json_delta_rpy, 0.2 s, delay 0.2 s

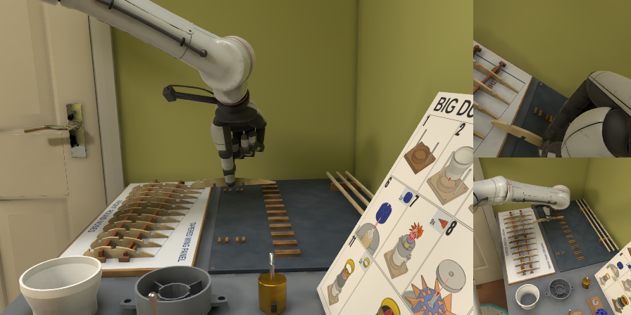R 660 284 64, 2 10 -99, 27 96 10, 0, tips 21 58 177, 23 78 178, 10 62 90, -14 59 80, -31 59 73. Base. Camera 535 -631 288, 15 97 -19, 99 -16 -3

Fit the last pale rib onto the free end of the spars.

{"arm": {"position": {"x": -27.3, "y": 35.6, "z": -0.6}}}
